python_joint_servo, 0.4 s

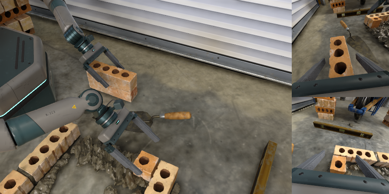R joints 0 40 -17 99 -11 -66 -104, 566 -567 134, 55 -55 -63, -70 -71 0, 128. L joints 41 20 -90 93 2 -41 -125, 562 -96 101, 53 -53 -66, -71 -70 0, 128. Torso joints 167. Camera 423 -967 830, 23 67 -71, 95 -32 0
right.servo_j([-0.006, 0.706, -0.291, 1.721, -0.191, -1.157, -1.821])
right.gripper.move(0.128)
left.servo_j([0.710, 0.349, -1.565, 1.629, 0.043, -0.716, -2.182])
left.gripper.move(0.128)
torso.move(0.167)

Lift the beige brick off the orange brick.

left.servo_j([0.711, 0.348, -1.567, 1.628, 0.047, -0.718, -2.183])
left.gripper.move(0.070)
